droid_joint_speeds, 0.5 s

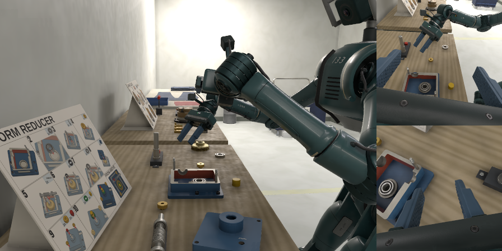R joints 48 20 -43 87 -123 64 -14, 590 -18 116, 43 60 -67, 82 -58 0, 48. L joints 23 56 7 103 -54 82 -58, 428 273 315, 22 -94 -27, -97 -18 -16, 110. Torso joints 435. Base. Camera 334 1078 392, 22 -96 -20, -98 -22 1

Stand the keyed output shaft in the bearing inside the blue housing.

[0.26, 0.05, 0.23, -0.62, 0.42, 0.05, -0.64, 0.56, 0.00, 0.00, 0.00, 0.00, 0.00, 0.00, 0.00, 0.00, 0.000, 0.000, 0.000, 0.000]
